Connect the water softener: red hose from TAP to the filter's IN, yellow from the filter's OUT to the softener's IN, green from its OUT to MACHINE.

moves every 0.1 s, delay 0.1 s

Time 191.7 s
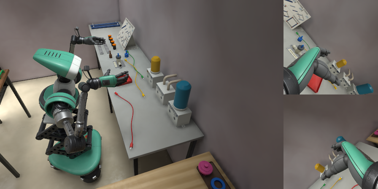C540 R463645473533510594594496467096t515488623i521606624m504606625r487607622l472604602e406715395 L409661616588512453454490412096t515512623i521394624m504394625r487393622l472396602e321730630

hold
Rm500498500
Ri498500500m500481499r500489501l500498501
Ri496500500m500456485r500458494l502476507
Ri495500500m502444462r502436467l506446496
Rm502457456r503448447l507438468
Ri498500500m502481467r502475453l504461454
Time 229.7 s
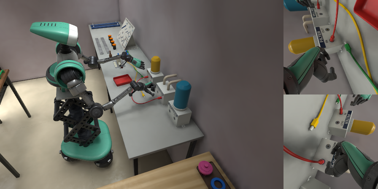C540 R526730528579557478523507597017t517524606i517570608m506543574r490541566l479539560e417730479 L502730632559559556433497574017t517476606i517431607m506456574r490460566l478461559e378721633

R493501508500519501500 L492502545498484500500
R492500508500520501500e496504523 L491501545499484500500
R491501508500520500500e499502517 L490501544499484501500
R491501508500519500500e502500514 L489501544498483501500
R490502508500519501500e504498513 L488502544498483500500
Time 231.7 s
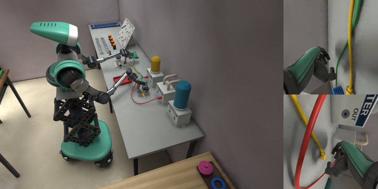C540 R505745543518561423596508529017t517524606i517570608m506543574r490541566l479539560e422726507 L477747696498567574400500498017t517476606i517431607m506456574r490460566l478461560e375722635

hold
hold
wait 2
R499506501500501500500 L500505500
R498512501 L500510500
R498514501 L500513499
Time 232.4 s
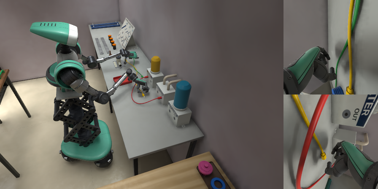C540 R504746543518561423596508528017t517524606i517570608m506543574r490541566l479539560e421727508 L478748696498567574400500498017t517476606i517431607m506456574r490460566l478461560e375722634

R499512500501500501500 L501512499
R499509500 L501510499
R500507500500500500500 L500508500
R500505500 L500505500
hold
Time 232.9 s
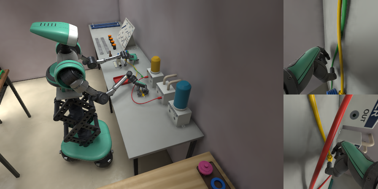C540 R504752543517561423596508528017t517524606i517570608m506543574r490541566l479539560e420727508 L478753696498567574400500498017t517476606i517431607m506456574r490460566l478461560e375722633

L500501500
hold
hold
hold
hold
R500492500
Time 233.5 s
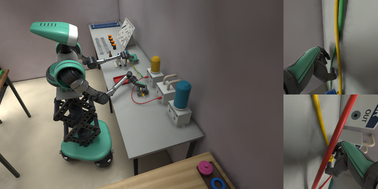C540 R504752543517561423596508528017t517524606i517570608m506543574r490541566l479539560e420727508 L478754696498567574400500498017t517476606i517431607m506456574r490460566l478461560e375722633

R500485500
R500483500
R500486500
R500490500
R500494500
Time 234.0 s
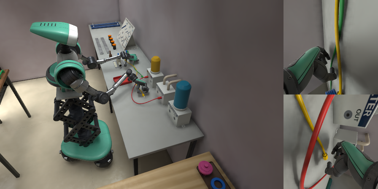C540 R504745543517561423596508528017t517524606i517570608m506543574r490541566l479539560e421726508 L478754696498567574400500498017t517476606i517431607m506456574r490460566l478461560e375722633

hold
hold
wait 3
R499505500
R499510500
R499513500
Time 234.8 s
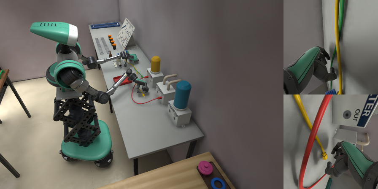C540 R504747543517561423596508528017t517524606i517570608m506543574r490541566l479539560e421727508 L478754696498567574400500498017t517476606i517431607m506456574r490460566l478461560e375722633

R500513500
R500511500
R500508500
R500504500
R500502500
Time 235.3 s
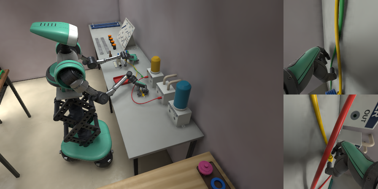C540 R504752544517561423596508528017t517524606i517570608m506543574r490541566l479539560e420727508 L478754696498567574400500498017t517476606i517431607m506456574r490460566l478461560e375722633

hold
hold
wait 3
R499492499
R499485500
R500483500
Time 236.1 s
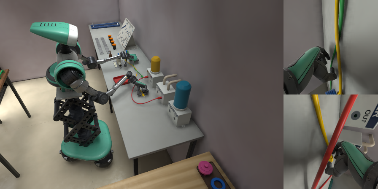C540 R504750543517561423596508528017t517524606i517570608m506543574r490541566l479539560e420727508 L478754696498567574400500498017t517476606i517431607m506456574r490460566l478461560e375722633

R500486500
R500490500
R500494500
hold
hold
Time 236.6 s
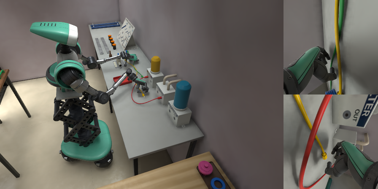C540 R504745544517561423596508528017t517524606i517570608m506543574r490541566l479539560e421726508 L478754696498567574400500498017t517476606i517431607m506456574r490460566l478461560e375722633

hold
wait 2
R500505500500499499500
R500510499
R500513499
R501512499
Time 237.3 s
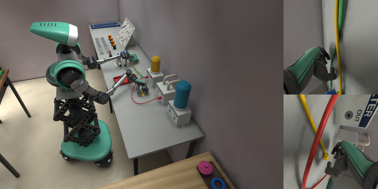C540 R504748543518561423596507529017t517524606i517570608m506543574r490541566l479539560e420727508 L478754696498567574400500498017t517476606i517431607m506456574r490460566l478461560e375722633

R500511500
R500508500
R500505500
R500502500
hold
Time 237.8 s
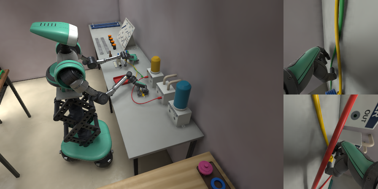C540 R504752543518561423596507529017t517524606i517570608m506543574r490541566l479539560e420728508 L478754696498567574400500498017t517476606i517431607m506456574r490460566l478461560e375722633

hold
R500500500
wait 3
R499492500
R499485500
R500483500
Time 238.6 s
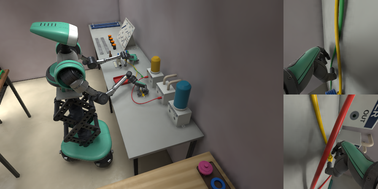C540 R504749544519561423595507529017t517524606i517570608m506543574r490541566l479539560e420727508 L478754696498567574400500498017t517476606i517431607m506456574r490460566l478461560e375722633

R500486499
R500490500
R500494500
R500497500
hold
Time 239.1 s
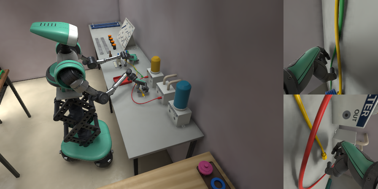C540 R504745543518561423596507529017t517524606i517570608m506543574r490541566l479539560e421727508 L478754696498567574400500498017t517476606i517431607m506456574r490460566l478461560e375722633

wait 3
R500505500
R500510500
R499513500
R500512500
R500510500
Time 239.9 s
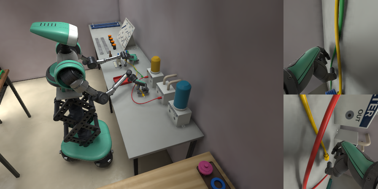C540 R504750543518561423596507529017t517524606i517570608m506543574r490541566l479539560e420727508 L478754696498567574400500498017t517476606i517431607m506456574r490460566l478461560e375722633

R500508500
R499505500500500501500
R500503500
hold
hold
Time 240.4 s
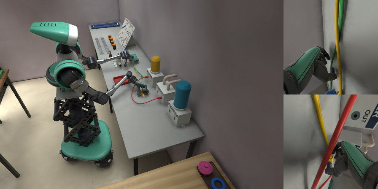C540 R504752543518561423595508529017t517524606i517570608m506543574r490541566l479539560e420727508 L478754696498567574400500498017t517476606i517431607m506456574r490460566l478461560e375722633

hold
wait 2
R499492499
R499484499
R500483500
R500486500e505497498
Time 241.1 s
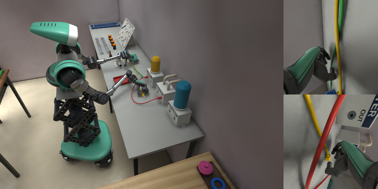C540 R504747543518561423595508529017t517524606i517570608m506543574r490541566l479539560e420727508 L478754696498567574400500498017t517476606i517431607m506456574r490460566l478461560e375722633

R500490500
R500494500
hold
hold
hold
hold
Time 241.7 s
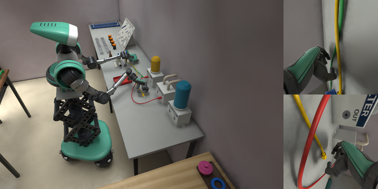C540 R504745543518561423595508529017t517524606i517570608m506543574r490541566l479539560e422726508 L478754696498567574400500498017t517476606i517431607m506456574r490460566l478461560e375722633

hold
R500505500
R500510500
R500513500
R500513500501500500500
R500511500
R499508500
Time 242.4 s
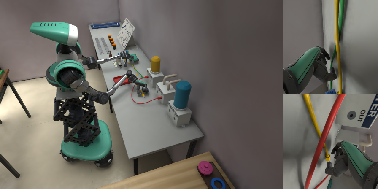C540 R504751544518562423595508529017t517524606i517570608m506543574r490541566l479539560e421727507 L478754696498567574400500498017t517476606i517431607m506456574r490460566l478461560e375722633

R499505500
R500502500500500499500
hold
R500500499
hold
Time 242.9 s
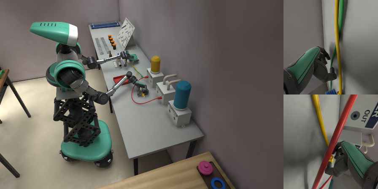C540 R504752544518562423596507529017t517524606i517570608m506543574r490541566l479539560e420727507 L478754696498567574400500498017t517476606i517431607m506456574r490460566l478461560e375722633

hold
hold
R500492500
R500485500
R500483500
R499486500
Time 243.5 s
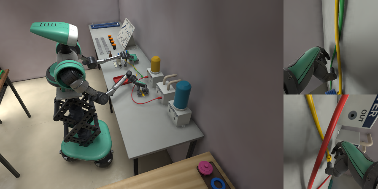C540 R504749543518562424596507529017t517524606i517570608m506543574r490541566l479539560e421727507 L478754696498567574400500498017t517476606i517431607m506456574r490460566l478461560e375722633

R500490500
R500494500
hold
hold
hold
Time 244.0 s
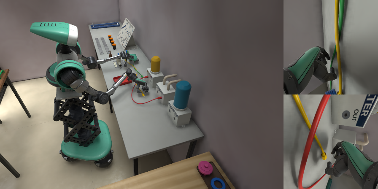C540 R504745543518562423596507529017t517524606i517570608m506543574r490541566l479539560e421727508 L478754696498567574400500498017t517476606i517431607m506456574r490460566l478461560e375722633

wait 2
R500505500
R500510500
R500513500
R500512500499500501500
R500510500
R500507499
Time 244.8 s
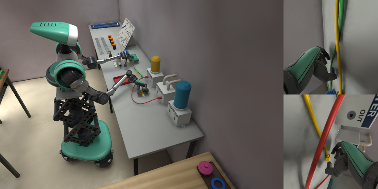C540 R504750544518561423596508528017t517524606i517570608m506543574r490541566l479539560e421727508 L478754696498567574400500498017t517476606i517431607m506456574r490460566l478461560e375722633

R499505499
hold
R500501500
hold
hold
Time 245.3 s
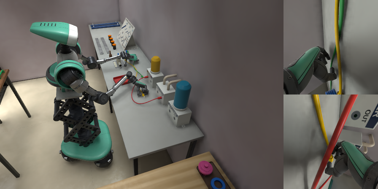C540 R504752543518561423596508528017t517524606i517570608m506543574r490541566l479539560e420727508 L478754696498567574400500498017t517476606i517431607m506456574r490460566l478461560e375722633

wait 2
Rt500505500i500495500 Lt500495500i500504500
R500501500 L500500499
Li500504500
Ri500495500 Li500505500
Rt500501500i500495500 L500500500t500499500
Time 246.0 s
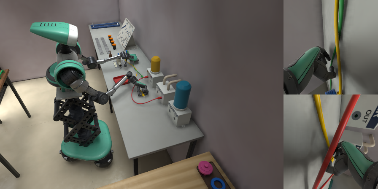C540 R504753543518561423596508528009t517529607i518564608m506543574r490541566l479539560e420727508 L478754696498567574400500498010t517471606i518435607m506456574r490460566l478461560e375722633

Rt500501500 Lt500499500i500505500
Rt500503500i500495500 L500500500t500497500i500505500
Rt500501500i500499500 Lt500497500
R500501500t501502498i501497498m500500499r500500499l500500499 Lt500496500i500505500
Rt501505497i501495496m500500497r500500497l500500497 Lt500497500i500505500
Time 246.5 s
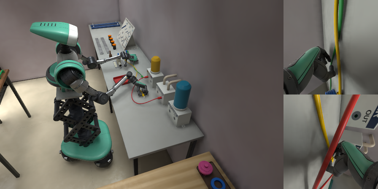C540 R504753544518561423596508528007t517530607i518561608m506543574r490541566l479539559e420727508 L478754696498567574400500498004t517467606i518442608m506456574r490460566l478461560e375722633

Rt501507497i501493496l501500497 Lt500497500
Rm500500497r500500497 Lt500497500i501505500
Rt501507497i502492497m500500497r500500497l501501498 Lt500497500i501505499m500500501
Rm500500497l501500498 Lt500497500i501505499
Rm500500497r500500497l500500498 Lt500496500i501505499
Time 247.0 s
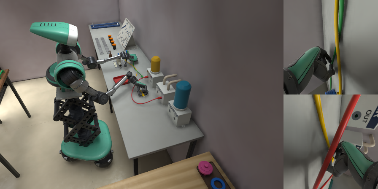C540 R504753544518561423596508528005t518531606i519561608m506543569r490541561l479540555e420727508 L478754696498567574400500498000t517464607i519447609m506456574r490460566l478461560e375722633

Rm500500497r500500497l500500498 Lt500495500i501505498
R500499499t501509496i501490495m500500497l500500498 Lt500498499i500502498
R501491496t501515492i502484491m500500497r499501498l500501498 Lt500495497i500506496m500500498r500500499l501500499
R503480491t502519489i503481488m500501498 Lt500492495i501509494m500500497r500500497l501500497
R505468482t502520488m500501498r500501498l500501499 Lt501491495i502510494
